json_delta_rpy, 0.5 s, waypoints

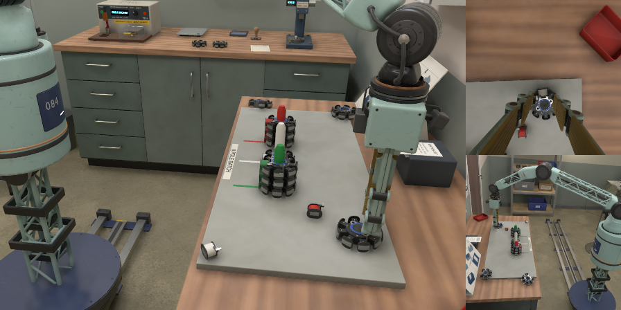R 999 -403 925, 0 0 -100, -17 -99 0, 51. Base. Camera 807 -1071 1384, -10 88 -46, 99 12 1

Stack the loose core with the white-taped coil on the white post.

{"arm": {"position": {"x": -19.4, "y": -2.2, "z": -2.6}, "rotation": {"roll": 0.2, "pitch": 0.2, "yaw": -28.0}, "grip": 0.57}}
